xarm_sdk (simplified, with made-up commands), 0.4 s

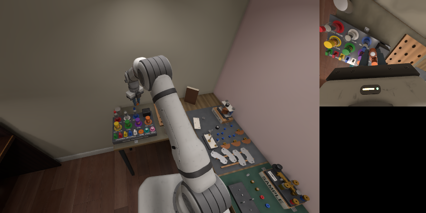R 662 233 881, 1 0 -100, 65 -76 0, 23. Base. Camera 3 141 1528, 68 -8 -73, -11 -99 0
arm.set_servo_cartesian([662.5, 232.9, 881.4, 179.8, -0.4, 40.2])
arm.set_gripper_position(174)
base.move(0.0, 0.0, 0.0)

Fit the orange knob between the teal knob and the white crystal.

arm.set_servo_cartesian([597.2, 226.8, 887.6, 180.0, 0.1, 44.3])
arm.set_gripper_position(2)
base.move(0.2, 0.0, 0.0)
